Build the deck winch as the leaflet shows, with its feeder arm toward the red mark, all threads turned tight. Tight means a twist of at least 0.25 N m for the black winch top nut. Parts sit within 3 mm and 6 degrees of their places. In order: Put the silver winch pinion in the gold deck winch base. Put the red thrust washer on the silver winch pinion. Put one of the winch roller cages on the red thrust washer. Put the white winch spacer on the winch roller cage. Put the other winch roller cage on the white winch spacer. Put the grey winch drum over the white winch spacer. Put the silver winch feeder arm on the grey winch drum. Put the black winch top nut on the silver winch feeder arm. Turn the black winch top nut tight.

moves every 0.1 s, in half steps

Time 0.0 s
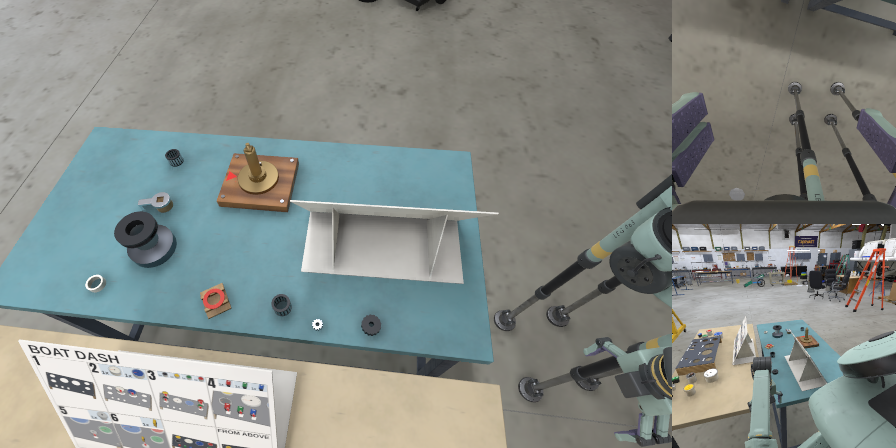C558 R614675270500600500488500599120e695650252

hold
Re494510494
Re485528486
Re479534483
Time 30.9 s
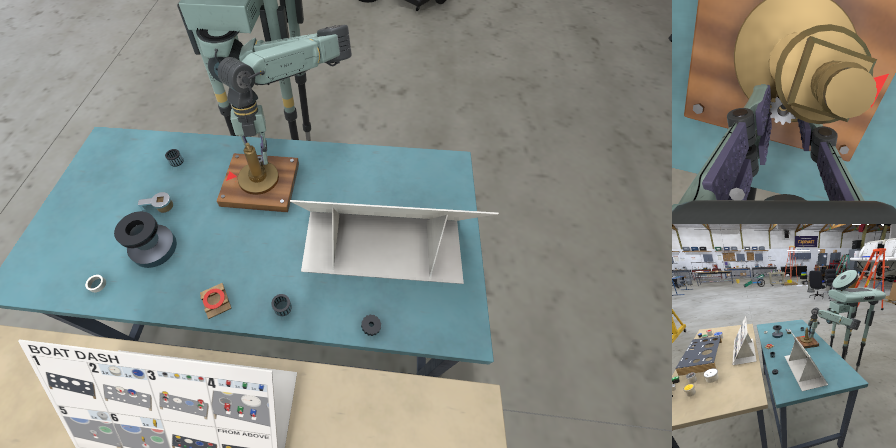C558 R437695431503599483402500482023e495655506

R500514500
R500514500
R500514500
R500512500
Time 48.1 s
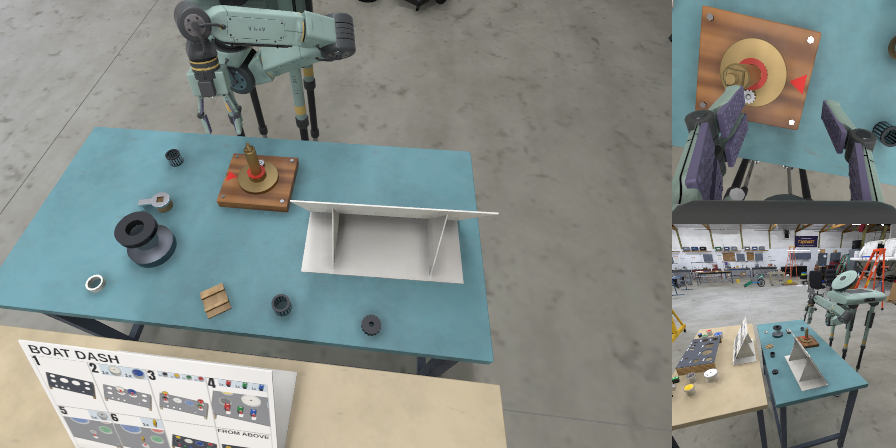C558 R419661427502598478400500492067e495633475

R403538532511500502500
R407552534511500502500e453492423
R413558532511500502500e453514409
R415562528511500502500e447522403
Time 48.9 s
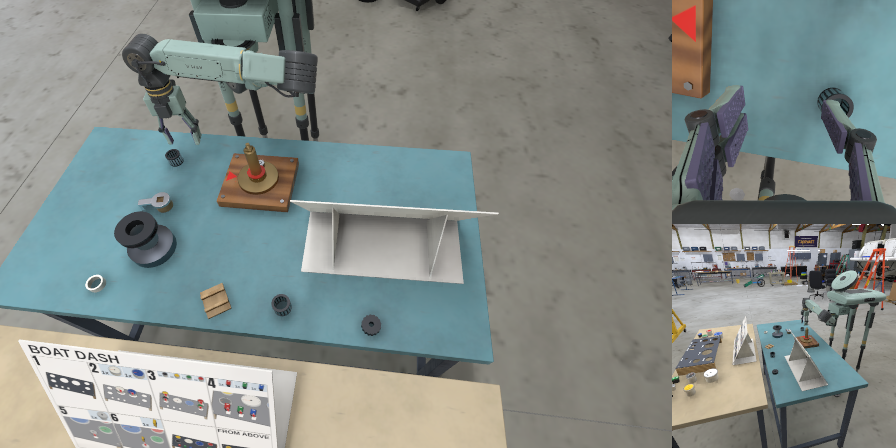C558 R382684440501600492400501491068e470635440

R420560528509502503500e421528433
R428554525508502502500e425532442
R440544522507500503500e432542449
R457532515e454536464
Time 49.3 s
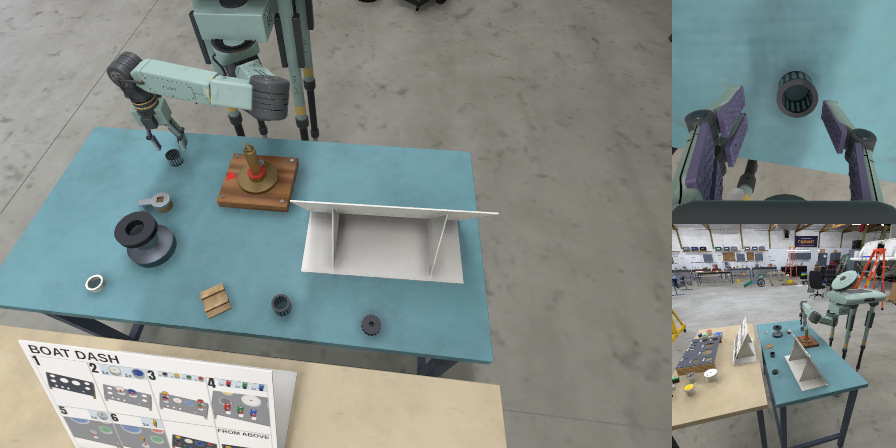C558 R366696446501600499400501492068e454642427

R474520508504500502500e474516484
Re492504496
R497502502
hold
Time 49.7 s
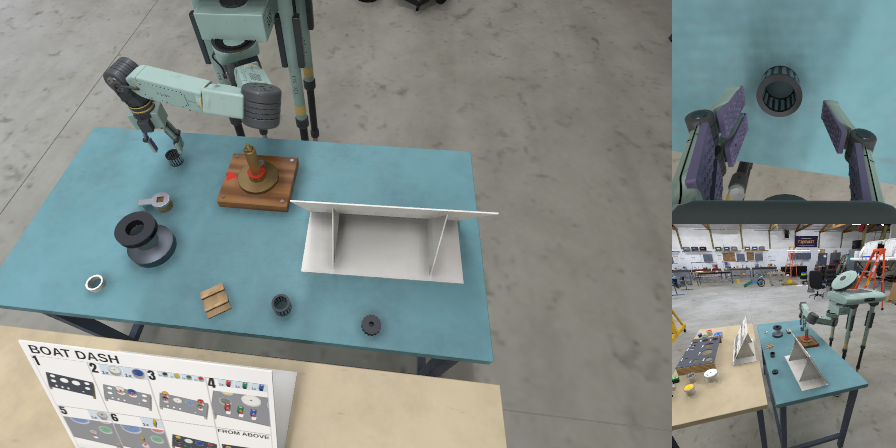C558 R363698447500600500400500492068e450644425

R500500500
R502506499
R507524496
R508540494
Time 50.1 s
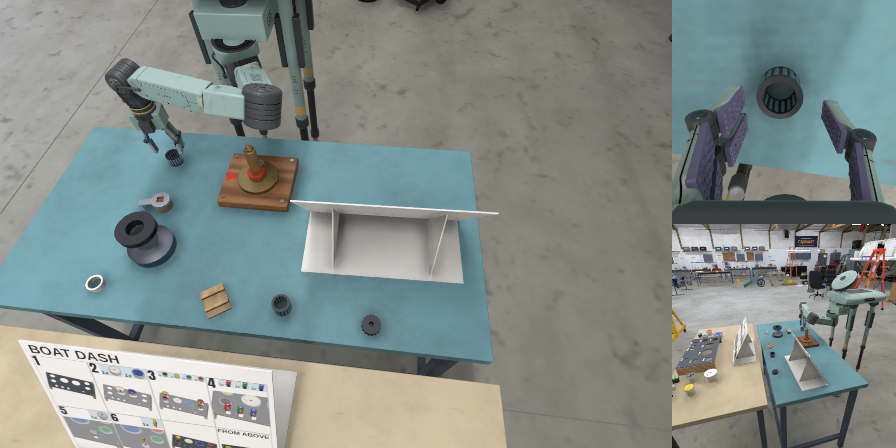C558 R363700447500600500400500492068e451645424

R504542495
R500530500
hold
hold
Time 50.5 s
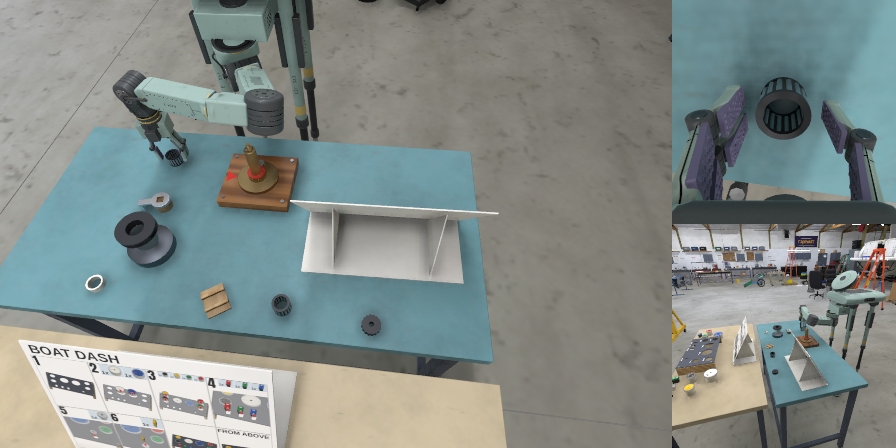C558 R364707446500600501400500492068e452648424

R500500500498500501472
hold
hold
hold
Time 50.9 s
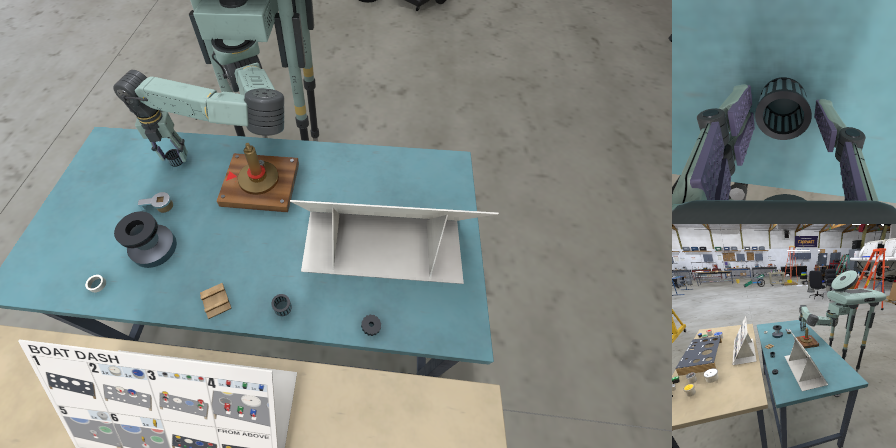C558 R364707446499600500400499492052e452648424

hold
hold
hold
R499500498500500500493
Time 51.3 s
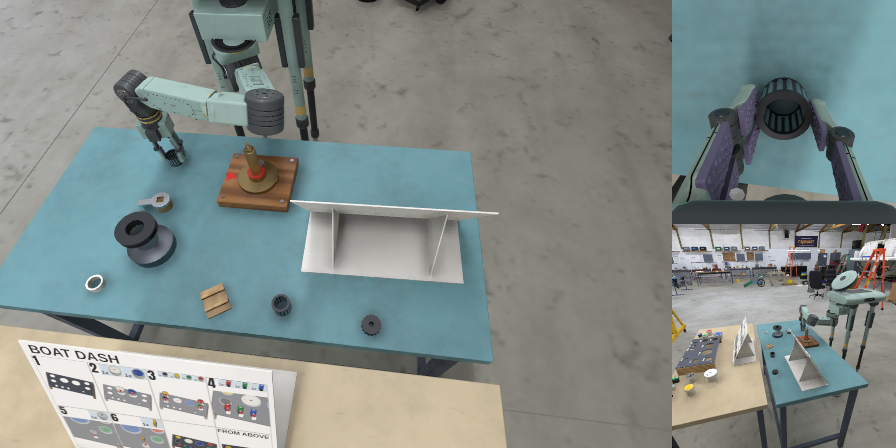C558 R364707446499600500400499492044e452648424

R499500498500500500504
R500500500
hold
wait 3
R500498500
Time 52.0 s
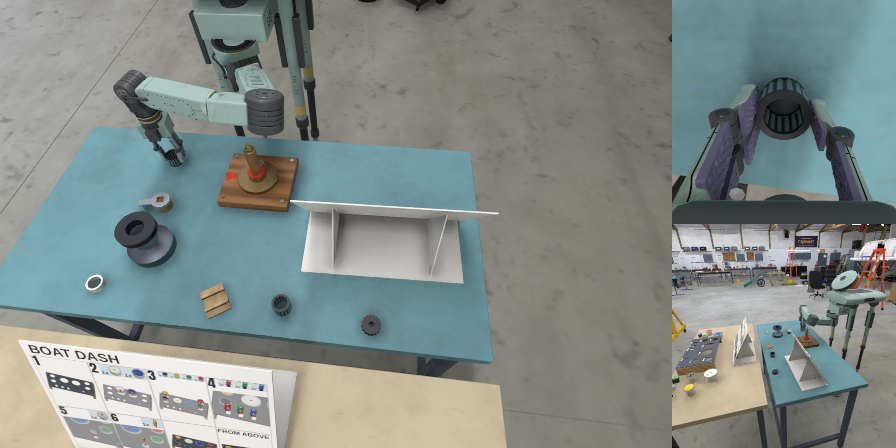C558 R364707446499600500400499492044e452648424

R500486500e499486498
R500468500e499468498
R500454500e500454500
R500452500e498452501
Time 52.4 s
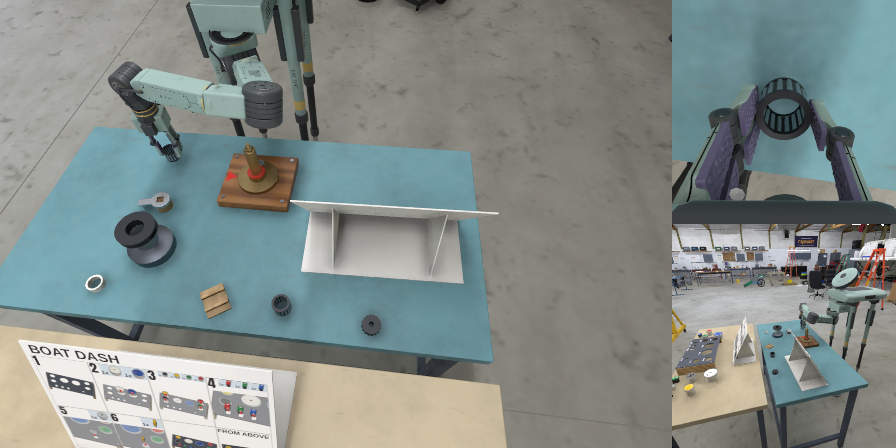C558 R364700446499600500400499492044e452642424

R500456500e500454500
R500470500e500470500
hold
hold
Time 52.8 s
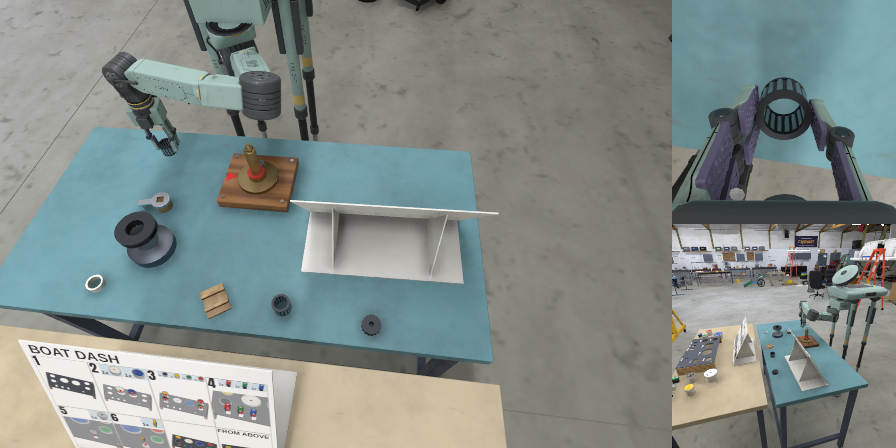C558 R364695446499600500400499492044e452636424

hold
hold
hold
R517486493
R539472486
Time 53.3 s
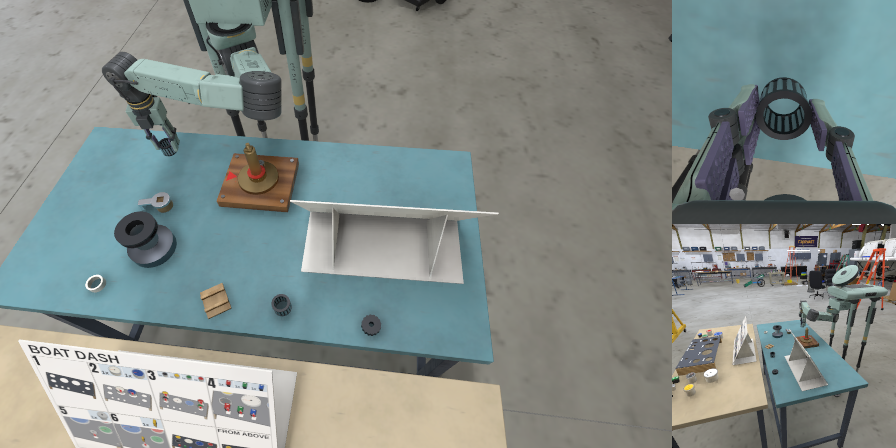C558 R365694446499600500400499492044e453636424

R561458480
R572448475
R580442472
R586438471
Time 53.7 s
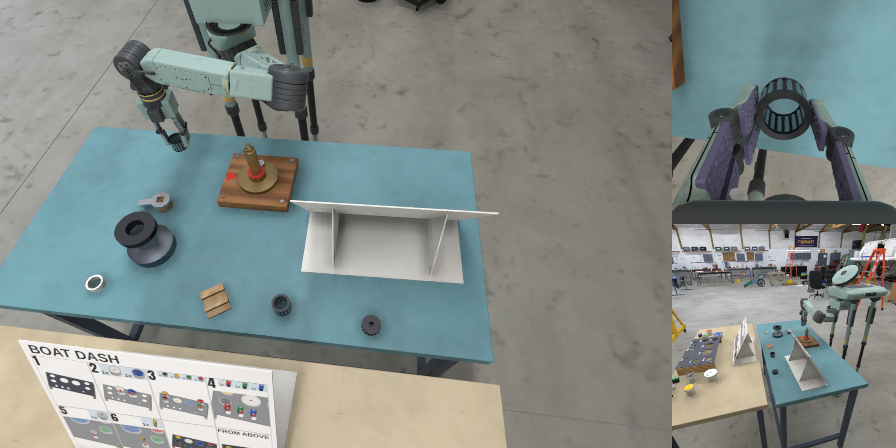C558 R379683441499600500400499492044e469637432

R586440471e575486565
R585440469e569472574
R584438470e564464580
R585440469e555470578
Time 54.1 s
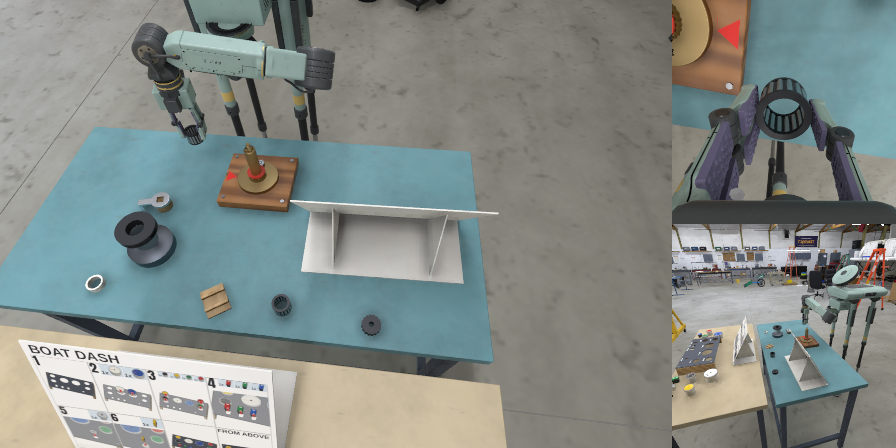C558 R397670434499600500400499492044e484633447

R590444468e549484573
R594452468e545484578
R599464464e542476587
R597480465e538484581
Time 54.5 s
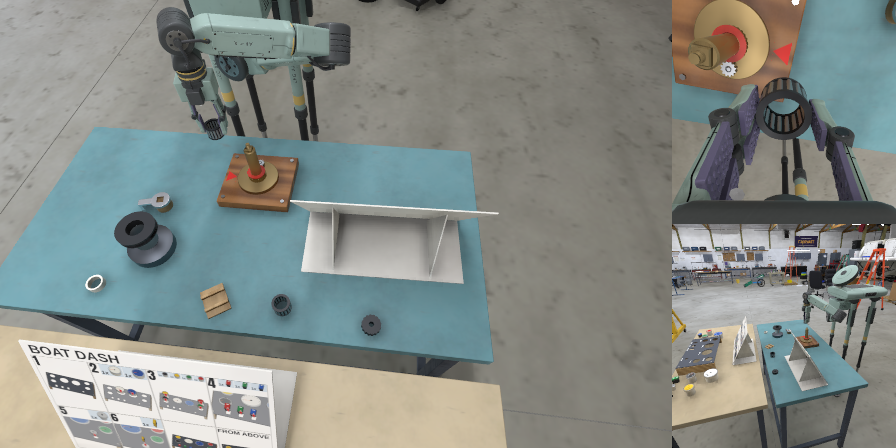C558 R417660427499600500400499492044e495629464

R590494468e529496565
R580504472e523496559
R559506480e515496543
R537506487e508500523
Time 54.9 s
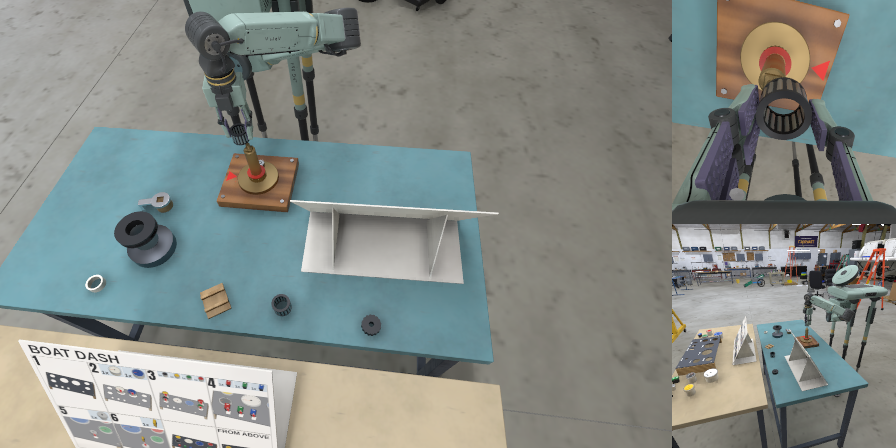C558 R433660422499600500400499492044e500628476

R517504493
R505502497
R500500500500500500500
hold
R500502500
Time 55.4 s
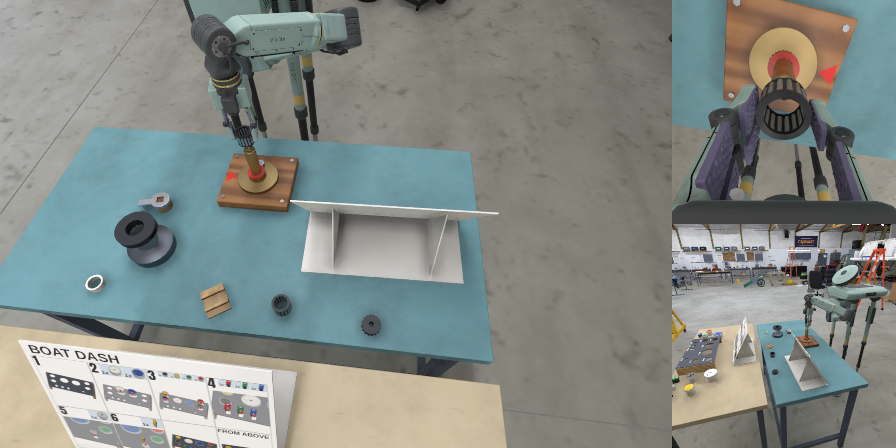C558 R436661421499600500400499492044e500629478

R500516500
R500532500
R502536499
R500530500
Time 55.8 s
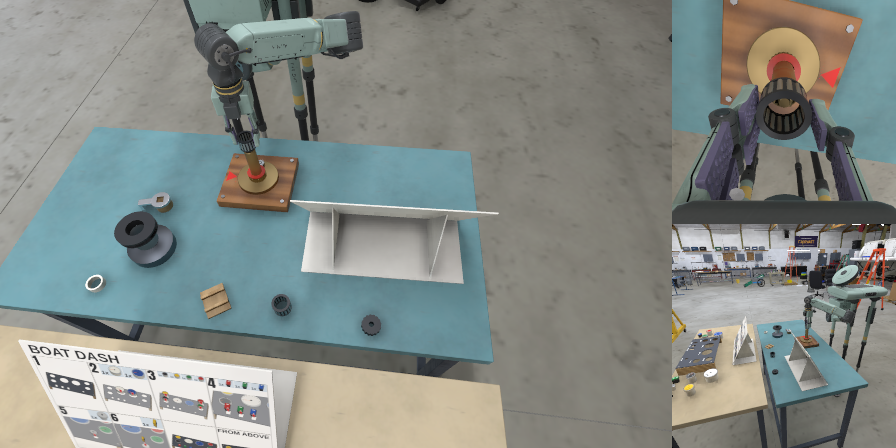C558 R436666421499600500400499492044e501632478

R500524500
R500524500
R500530500
R500542500
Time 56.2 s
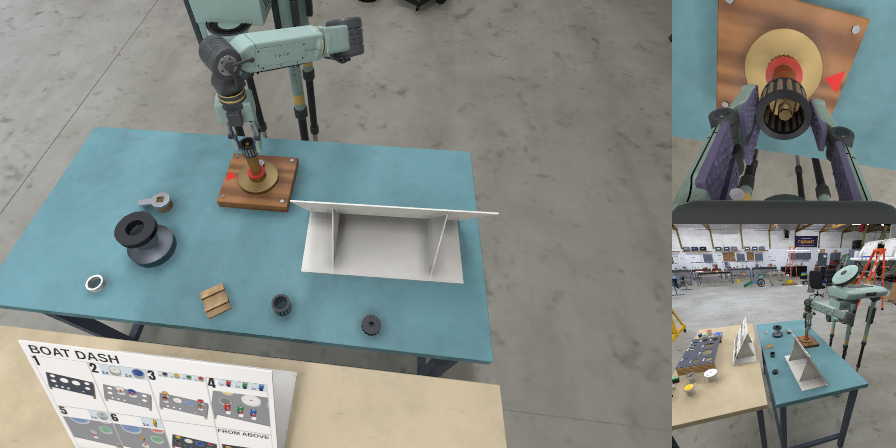C558 R436672421499600500400499492044e502635478

R500552500
R500558500e509528503
R500558500e508524504
R500554500e508522504
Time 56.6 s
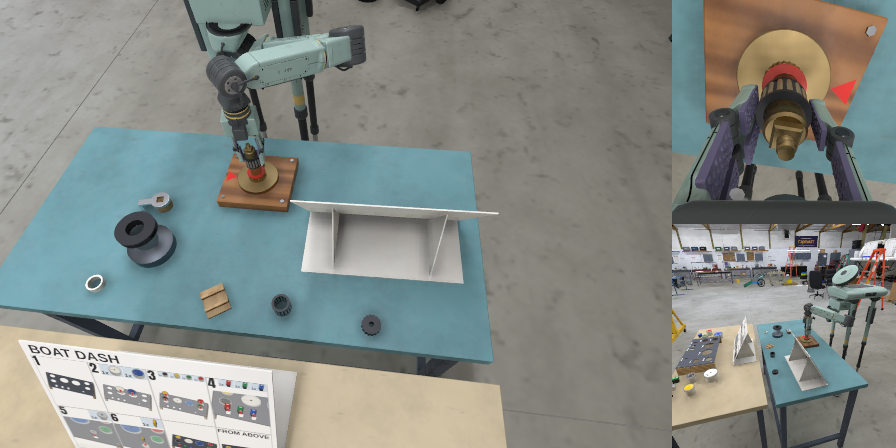C558 R436684421499600500400499492044e504640478

R500544500
R500532500
R500516500
hold
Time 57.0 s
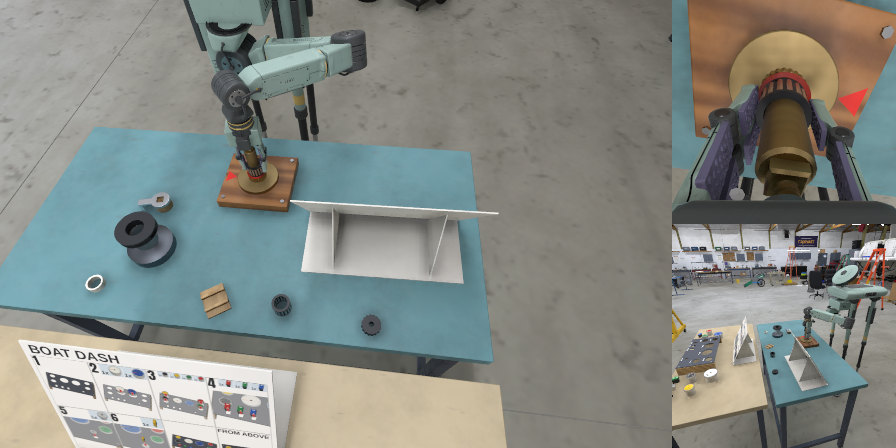C558 R436691421499600500400499492044e505644478

hold
R500498500500500500511
hold
hold
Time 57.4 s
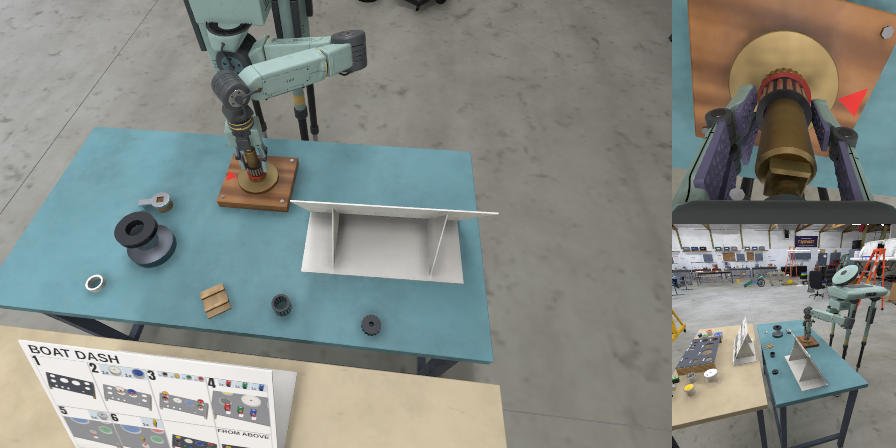C558 R436691421499600500400499492051e505644478

hold
R500496500
R500476500
R500450500
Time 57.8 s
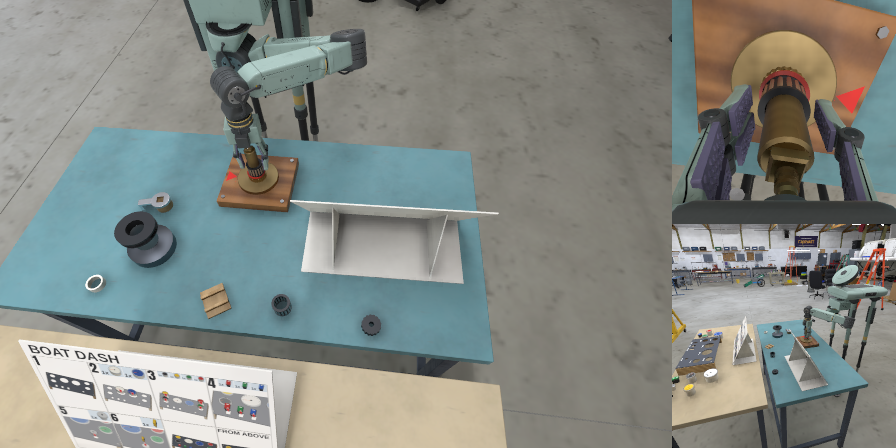C558 R436687421499600500400499492055e505643478

R500422500
R499402498501500502511
R495402486500500500500
R492414467e473448475
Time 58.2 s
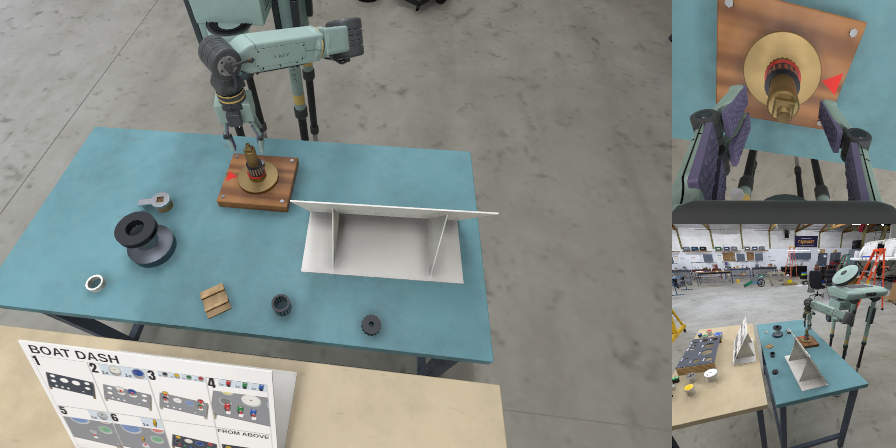C558 R435668419499600500400499492066e502634477

R480446434497500499500
R465480405494500499500
R452500393493500500500
R441502395493500500500
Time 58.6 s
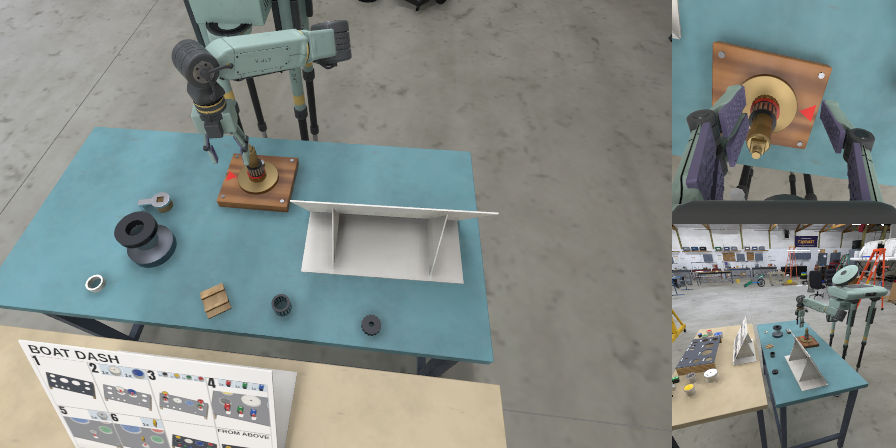C558 R428663400499600497400499492066e493628463

R433502405492500498500
R424502409492500498500
R415502417490500500500
R408502422490500500500
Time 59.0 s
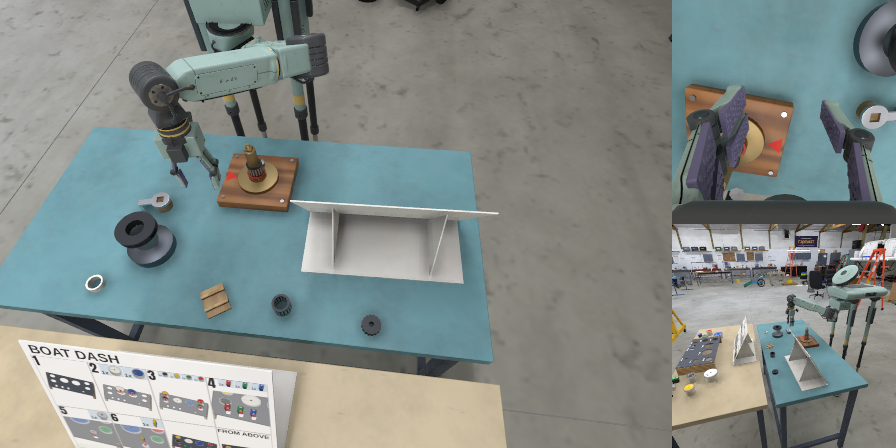C558 R411663382500600492400499492066e479626446

R408502425490500500500
R408502425490500500500
R409502426
R406504426492500498500
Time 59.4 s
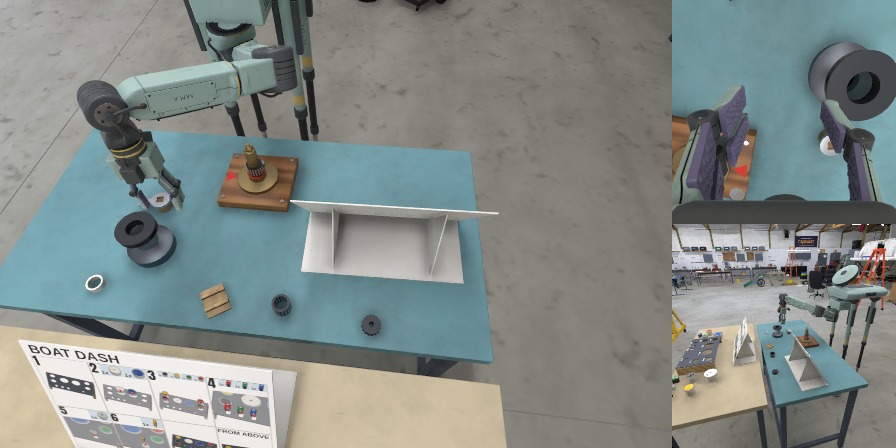C558 R392663367500599488400499492066e461625433

R406506426490500500500
R407508427490500500500
R407514430490500500500
R406526436490500500500
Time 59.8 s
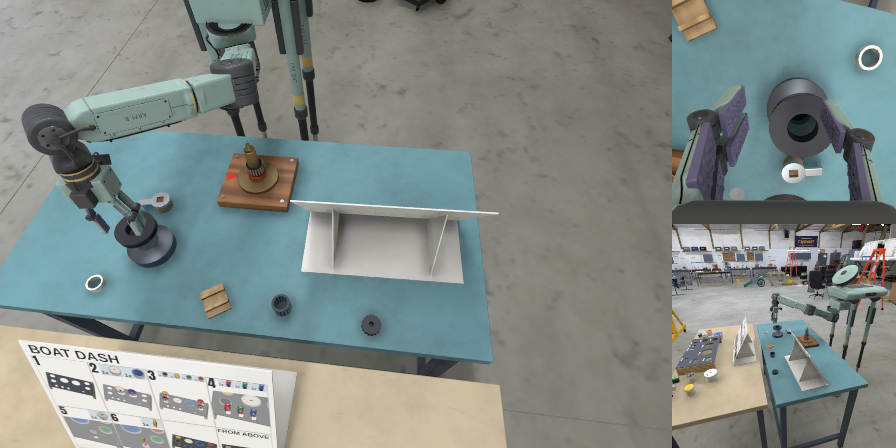C558 R373665352501598483400499492066e439626423

R406540443490500500500
R409552451490500500500
R413568460490500500500
R417578470490500500500
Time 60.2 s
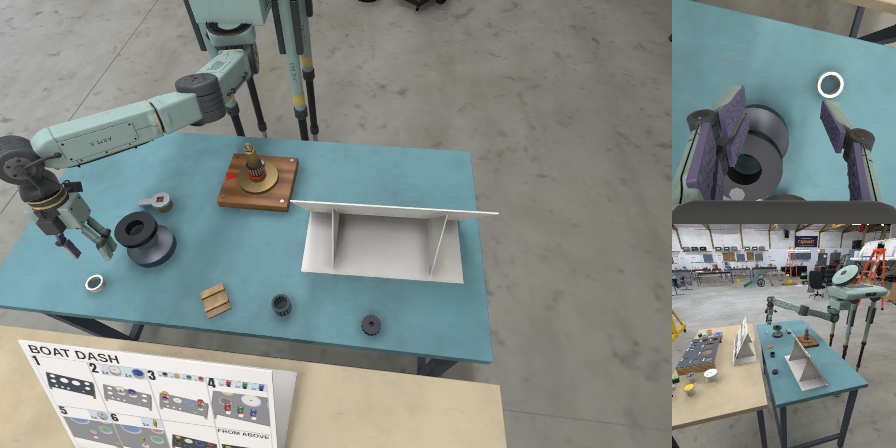C558 R354676343501598478400499492066e419633419

R423590479490500500500
R430594489490500500500
R439592495492500498500
R448582499493500500500
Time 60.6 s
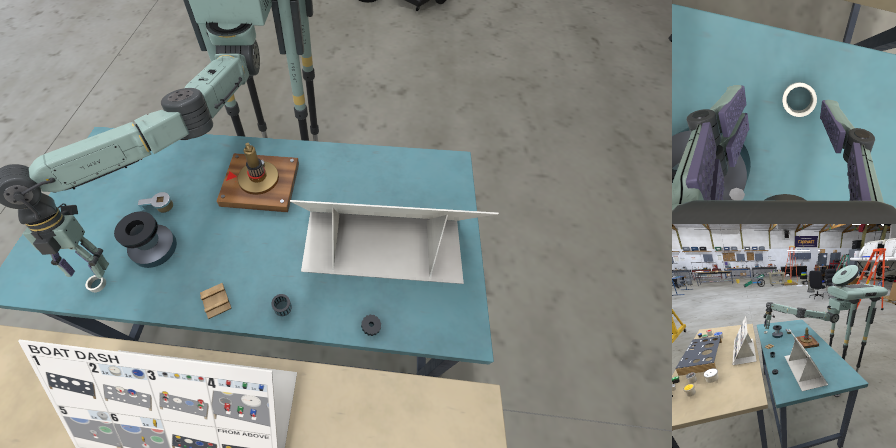C558 R340695341502596473400500492066e408642417

R461562500
R476540500497500499500
R487518499497500499500
R497508499
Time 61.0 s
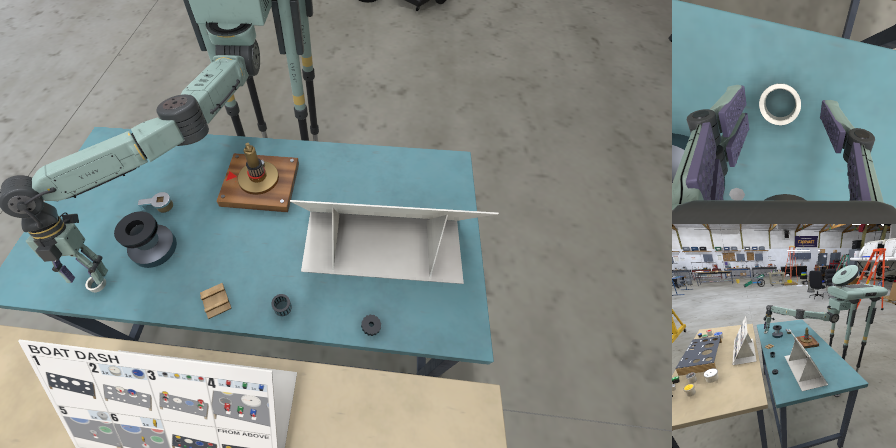C558 R336702340502596471400500492066e403647417

hold
hold
R503516501
R504530502
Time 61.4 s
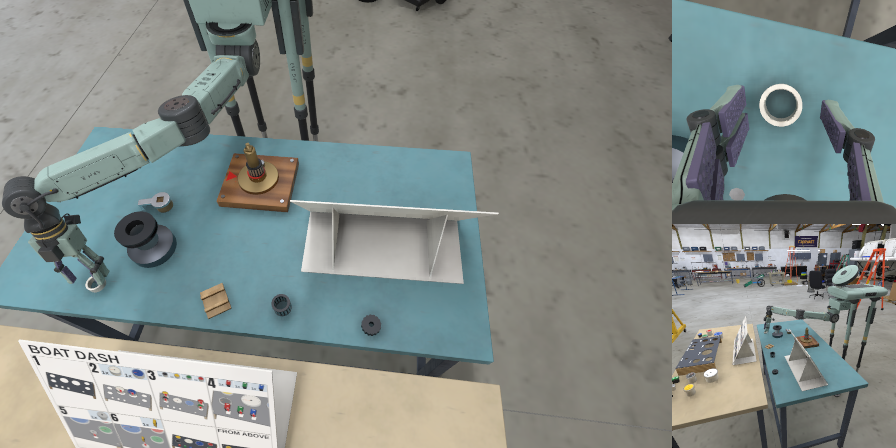C558 R336704341502596471400500492066e404647417

R504534502
R503524501
R500514500
hold
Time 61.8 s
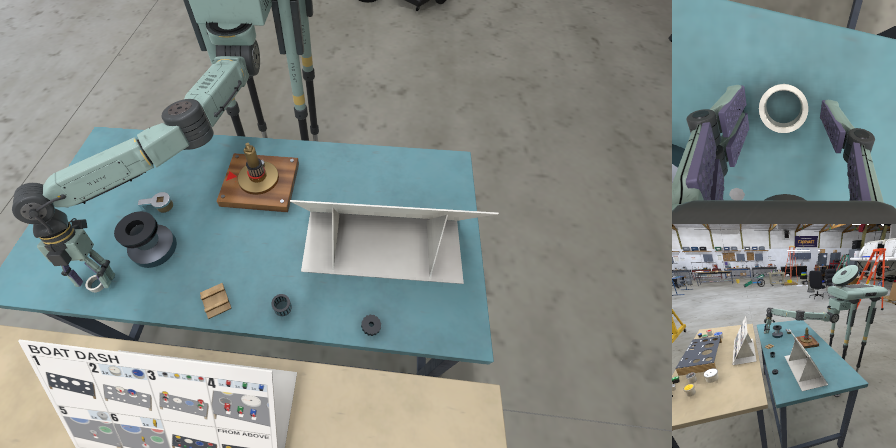C558 R337708341502596471400500492066e405650416

R500500500
R500498500500500500472
R500500500
hold
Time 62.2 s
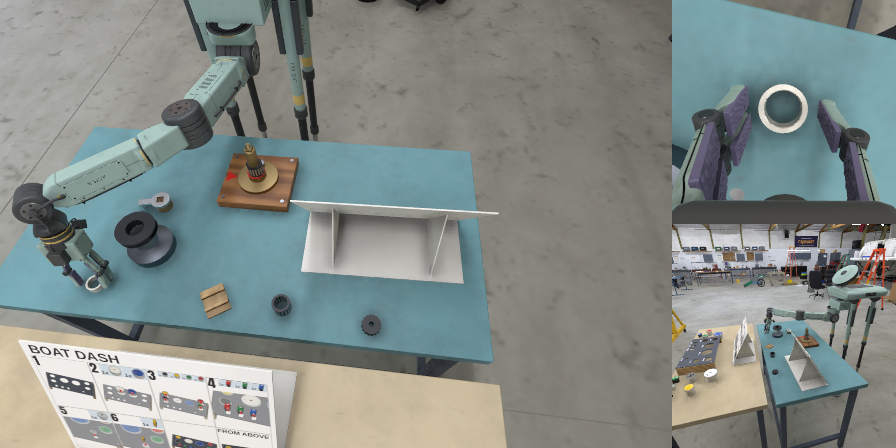C558 R336708341502596471400500492057e405650416

hold
hold
hold
hold
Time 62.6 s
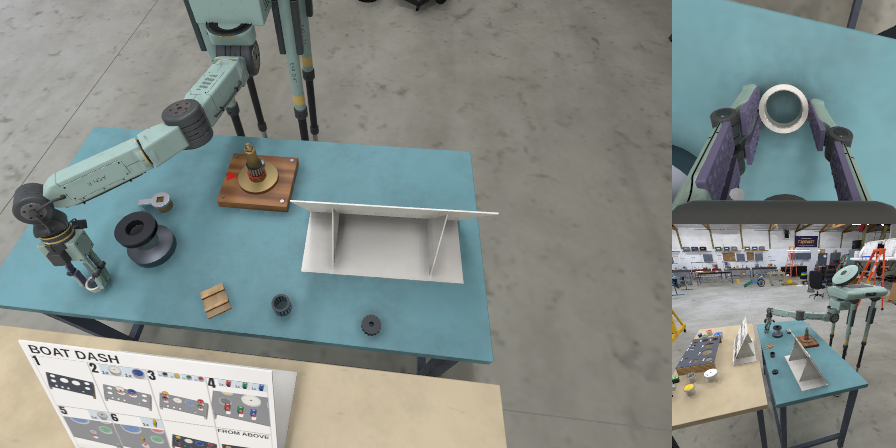C558 R337709341502596471400500492042e405650416

hold
R500500500500500500493
R500500500500500500504
hold
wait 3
